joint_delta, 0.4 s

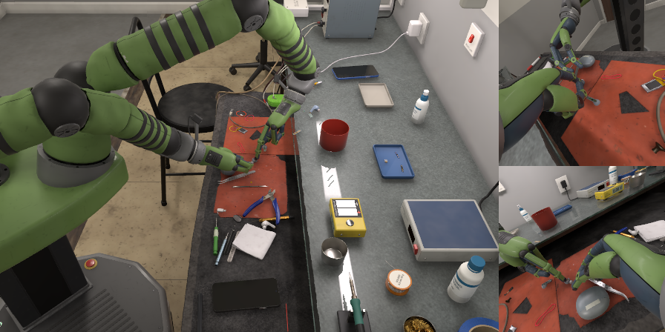R joints -66 93 21 78 45 -49 15, 224 573 37, -7 76 -64, 100 9 0, 5, tips 17 27 146, 15 59 143, 6 34 82. L joints 52 48 -37 83 -145 -80 0, 227 712 16, 1 -5 -100, -14 99 -5, 0, tips 35 -91 108, 30 -119 143, 6 -30 68. Torso joints 491. Camera 909 -84 895, -52 52 -68, 71 71 0

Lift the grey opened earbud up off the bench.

R500500500500500500500499t499496499i500500500m500500500 L501503501499501502499500t500500500i500500500m500500500
